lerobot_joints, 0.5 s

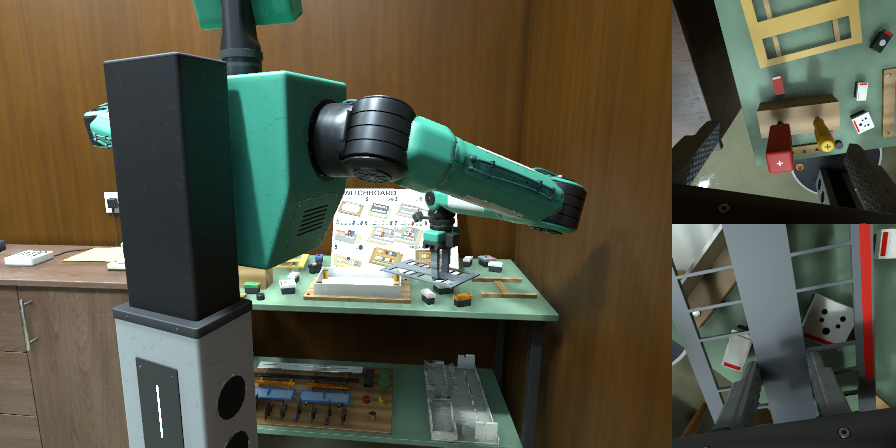R joints 64 41 -78 95 71 -87 -21, 601 -218 78, 0 0 -100, 96 -29 0, 40. L joints 104 69 -91 104 98 -100 35, 538 423 345, 0 0 -100, 0 -100 0, 110. Torso joints 668. Base. Camera -608 -531 459, 87 46 -20, 46 -89 -2
{"right_j1.pos": 64.5, "right_j2.pos": 41.0, "right_j3.pos": -77.6, "right_j4.pos": 94.6, "right_j5.pos": 70.5, "right_j6.pos": -86.9, "right_j7.pos": -20.8, "right_grip.pos": 37, "left_j1.pos": 104.0, "left_j2.pos": 69.2, "left_j3.pos": -91.3, "left_j4.pos": 103.9, "left_j5.pos": 97.7, "left_j6.pos": -100.2, "left_j7.pos": 35.4, "left_grip.pos": 100, "t1.pos": 668.1, "forward.pos": 0.0, "left.pos": 0.0, "turn_left.pos": 0.0}

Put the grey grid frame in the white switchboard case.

{"right_j1.pos": 67.4, "right_j2.pos": 26.6, "right_j3.pos": -82.6, "right_j4.pos": 91.4, "right_j5.pos": 70.0, "right_j6.pos": -87.8, "right_j7.pos": -42.0, "right_grip.pos": 16, "left_j1.pos": 104.1, "left_j2.pos": 69.2, "left_j3.pos": -91.2, "left_j4.pos": 104.0, "left_j5.pos": 97.8, "left_j6.pos": -100.2, "left_j7.pos": 35.4, "left_grip.pos": 100, "t1.pos": 667.9, "forward.pos": 0.0, "left.pos": 0.0, "turn_left.pos": 0.0}
